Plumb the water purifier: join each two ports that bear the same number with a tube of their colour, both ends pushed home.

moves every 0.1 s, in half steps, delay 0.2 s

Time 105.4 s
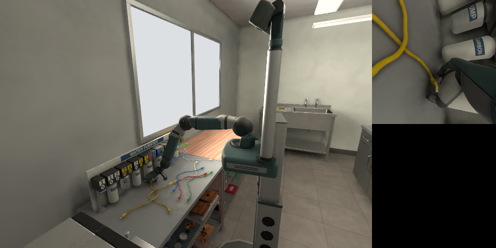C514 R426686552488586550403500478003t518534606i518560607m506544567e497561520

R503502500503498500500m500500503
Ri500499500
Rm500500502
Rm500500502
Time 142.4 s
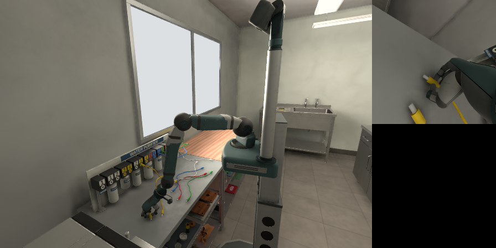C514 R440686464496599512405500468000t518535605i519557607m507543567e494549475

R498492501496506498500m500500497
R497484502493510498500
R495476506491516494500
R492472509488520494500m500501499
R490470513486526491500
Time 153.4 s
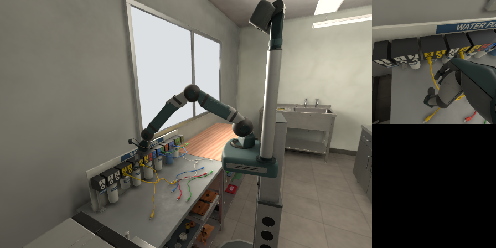C514 R418625488483581444457546578016t517526607i517569608m507544574e509511492

R554534426521444514500
R559558429521446514500
R562582443522448516500
R559594455522452516500
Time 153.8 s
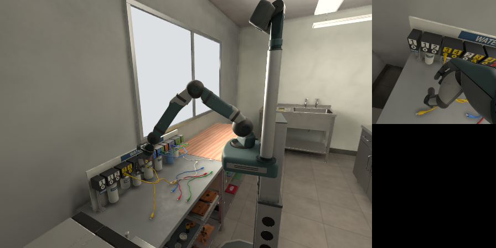C514 R428629473495588452425529560016t517526607i517569608m507544574e511509485

R550604467522456516500
R542608476522458516500
R531598484521464514500
R520582490517472512500
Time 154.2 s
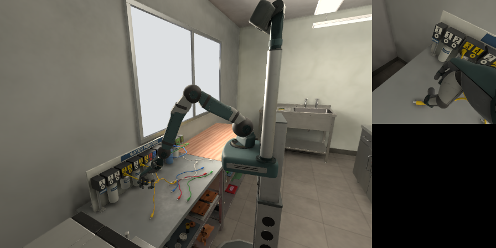C514 R440649466499594466407512535016t517526607i517569608m507544574e504519480

R511560494512482509500
R505542496508488507500
R502522499
R500508500501498502500
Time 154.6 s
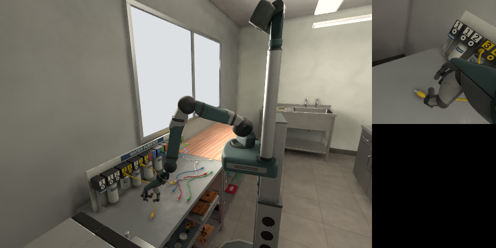C514 R443665464497597476402501518016t517526607i517569608m507544574e498531478

hold
hold
R500522500t500502499i500498499
R498546501t501509497i502491496m500500498
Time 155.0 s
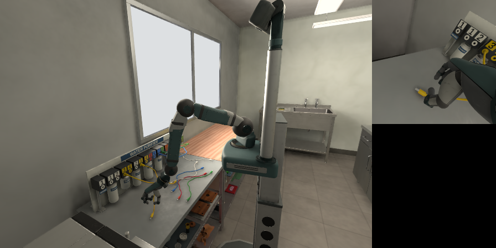C514 R443667464496597478401500516016t517526607i517569608m507544574e498532478

R498566501t501503499i501497499m499500500
R498572501t501510497i501491497m500500498
R500568500t500499501i500499501m500500501
R501554502t500506498i501492498m500500498
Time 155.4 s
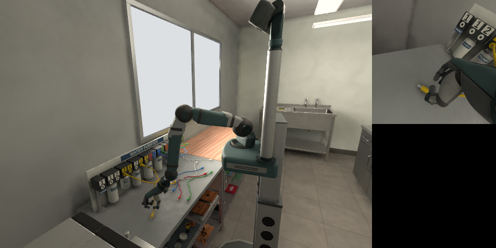C514 R443678464497597478401500516007t518531605i518563606m506544573e495542478

R501538502t500495502i499504502m500500502
R500524503i499505502
R501514502t500495502m500500502
Rt500498501
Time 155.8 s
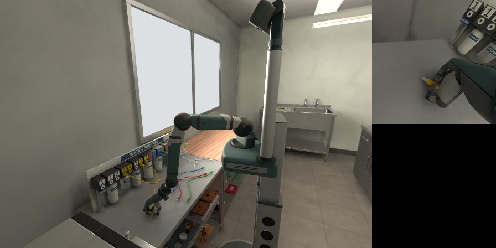C514 R443687464497597478401500516007t518531605i518562607m506544574e493551478

hold
hold
Rt500504501i501496501
R500500500
Rt500504500i501495500
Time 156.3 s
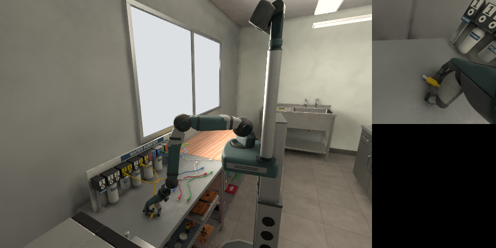C514 R443688464496597478401500516009t518530606i518564608m506544574e493551478

Rt500503500i500495500
Ri500495500
Rt500501498i500496498m500500499
Rt501510494i502489493m500500497
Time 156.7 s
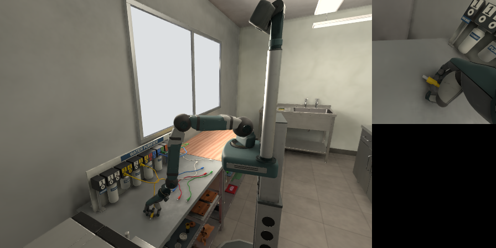C514 R443687464496597478401500516003t518533607i518559609m506544574e493551478

R500498500t502517489i504483488
R496484498497504500500t502517490m500500497
R493468498495508496500t502514493i503486492m500500497
R485452497491514494500t501510496i502490495m500500497
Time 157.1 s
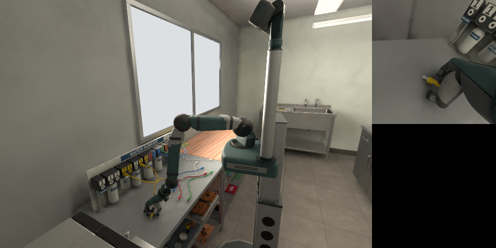C514 R443687464496597477401500517000t518535604i519557606m506544571e493550478

R476438498487518493500t501508497i502491496m500500497
R463424498484524489500m500500497
R455414497481528489500m500500497
R450410498481530489500t501510495i501490494m500500497
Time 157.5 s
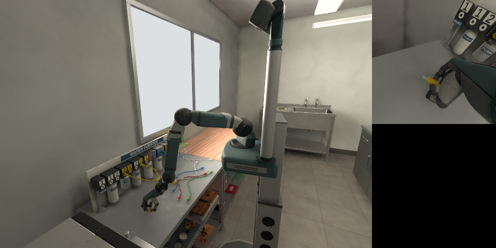C514 R438675463498595469404507529001t518534606i519557607m507544568e495540478

R450410501481530489500t501509496i501491495m500500497
R446408506481532489500
R446408511483532491500m500501498
R449410519484532489500
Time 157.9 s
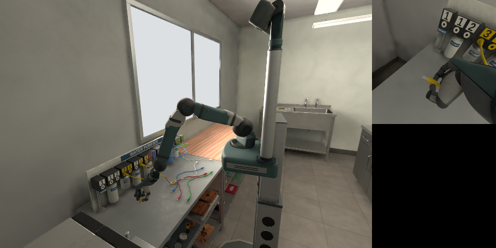C514 R428656463497590457414519547001t518535606i520557607m507544564e499528480

R452414527484532489500t501511495i501489494
R456418538486534491500t501510495
R463428551487534493500
R472444562487534493500t502512494i501488493
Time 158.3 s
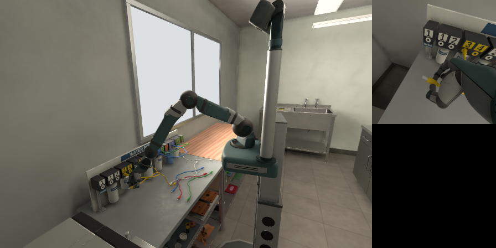C514 R418638468492585448428531563001t517535606i520557607m507545563e503520483

R481462567490534493500t502510495i501490495
R489482571490534493500t501509496i500491496
R496496571488534494500i500491495
R501508567488536494500
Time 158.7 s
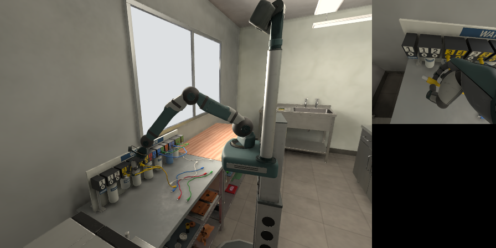C514 R413629480483581444447540575001t518535606i520557608m507545563e505516489

R503514563488536494500
R503518556488534494500
R501520550488534494500
R500522546488534494500
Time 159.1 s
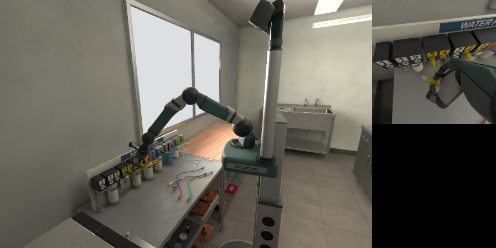C514 R413631493472577443469549581002t517534606i519557608m507545563e504518495

R500524543487534493500
R501524537488534491500t502511494i501489493
R497522532488534494500t503513493i502487492
R496522528488534494500t502515491i503485491
